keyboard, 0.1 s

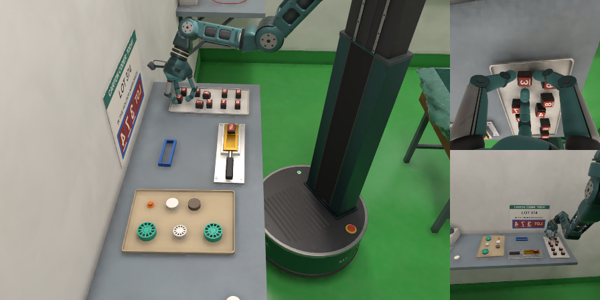R -158 831 1132, 0 100 0, 62 0 78, 35, tips 0 -26 152, 22 13 153, -22 13 153. Base. Camera 857, 0 70 72, 100 0 0

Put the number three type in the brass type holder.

> x10 thumb 0 3 0 index -3 -2 0 middle 3 -2 0
